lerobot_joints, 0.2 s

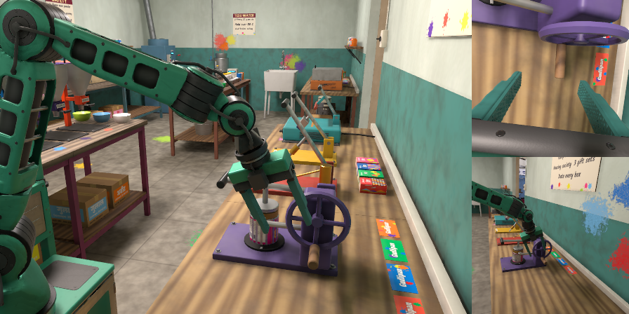R joints -36 11 -25 108 -14 36 -64, 842 136 198, 38 20 -90, 93 -8 37, 90. Camera 921 -630 587, -23 93 -29, 97 25 0
{"j1.pos": -36.1, "j2.pos": 11.4, "j3.pos": -25.3, "j4.pos": 107.8, "j5.pos": -14.1, "j6.pos": 35.8, "j7.pos": -64.2, "grip.pos": 70}

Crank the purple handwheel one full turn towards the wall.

{"j1.pos": -36.9, "j2.pos": 7.7, "j3.pos": -25.2, "j4.pos": 109.0, "j5.pos": -12.3, "j6.pos": 38.4, "j7.pos": -64.9, "grip.pos": 70}
